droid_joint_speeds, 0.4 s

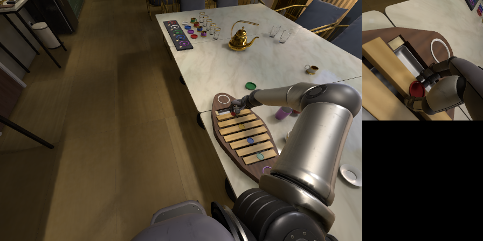R joints 119 52 6 76 -23 -16 -32, 510 -427 55, -15 -1 -99, 99 3 -15, 28, tips 14 19 105, 18 60 106, 3 60 106, -8 34 55. Torso joints 763. Base. Head -15 55. Camera 121 -21 675, 55 -15 -82, -26 -97 0

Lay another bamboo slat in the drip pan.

[0.00, 0.00, 0.00, 0.00, 0.00, 0.00, 0.00, 0.58, -0.004, -0.034, 0.004, 0.000, 0.023, 0.002, 0.000, 0.021, 0.003, 0.000, 0.000, 0.000, 0.000, 0.000, 0.000, 0.000, 0.00, 0.00]
